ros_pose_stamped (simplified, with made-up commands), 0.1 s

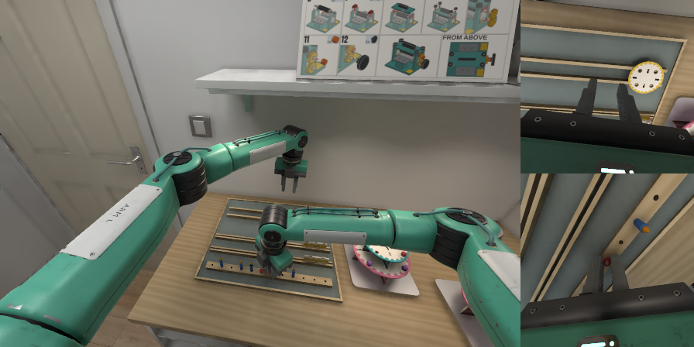R 485 31 34, 0 0 -100, -71 -71 0, 12. L 756 -2 147, 0 0 -100, -9 -100 0, 30. Base. Camera 145 13 616, 82 13 -55, 15 -99 0
right_pose: {position: {x: 0.4853, y: 0.0309, z: 0.0338}, orientation: {x: 0.924, y: -0.383, z: 0.000, w: 0.000}}
right_gripper: {position: 0.0119}
left_pose: {position: {x: 0.7559, y: -0.0020, z: 0.1466}, orientation: {x: 0.999, y: -0.044, z: -0.001, w: 0.000}}
left_gripper: {position: 0.0300}
base: {forward: 0.0000, left: 0.0000, turn_left: 0.000}

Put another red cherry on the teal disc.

right_pose: {position: {x: 0.4864, y: 0.0282, z: 0.0509}, orientation: {x: 0.924, y: -0.383, z: -0.001, w: -0.001}}
right_gripper: {position: 0.0080}
left_pose: {position: {x: 0.7560, y: -0.0018, z: 0.1465}, orientation: {x: 0.999, y: -0.044, z: -0.001, w: 0.000}}
base: {forward: 0.0001, left: 0.0002, turn_left: 0.000}
